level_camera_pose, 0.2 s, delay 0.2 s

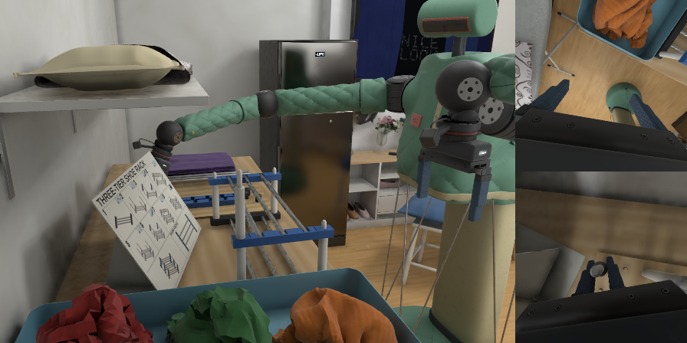R -380 479 1318, -40 87 -28, -57 0 82, 21. L 345 284 714, 0 100 0, -40 0 92, 110. Base. Camera 590, 0 30 95, 100 1 0
R405620580460587472443500582021 L586571429500600500460500592110 B500500500

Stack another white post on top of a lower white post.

R405616580460587472443500582000 L586571428
